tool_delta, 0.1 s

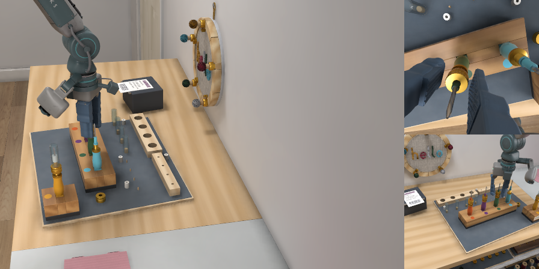R -273 690 1170, 0 100 0, -22 0 -97, 33. Base. Camera 822, 2 51 86, 100 -4 0

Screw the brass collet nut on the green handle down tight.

R505498500500501455500 B500500500
